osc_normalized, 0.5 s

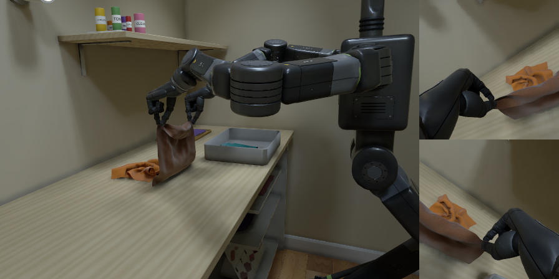R 592 21 988, 20 7 -98, 98 0 20, 0, tips 15 37 125, 17 50 125, 6 45 63, -10 43 56, -22 42 51. L 582 251 1024, 20 -7 -98, -98 -3 -20, 0, tips 16 -42 124, 16 -55 126, 7 -45 63, -10 -43 56, -22 -42 51. Base. Camera 77 1053 1191, 38 -89 -24, -92 -39 -2

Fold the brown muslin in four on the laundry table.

[-0.184, -0.007, -0.147, 0.000, 0.101, -0.003, 1.00, 0.000, 0.000, 0.000, 0.000, 0.000, 0.000, 0.000, 0.000, 0.000, 0.000, 0.000, 0.000, 0.000, 0.000, 0.000, -0.222, 0.000, -0.156, -0.002, 0.098, -0.010, 1.00, 0.000, 0.000, 0.000, 0.000, 0.000, 0.000, 0.000, 0.000, 0.000, 0.000, 0.000, 0.000, 0.000, 0.000, 0.000, 0.000, 0.000, 0.000]
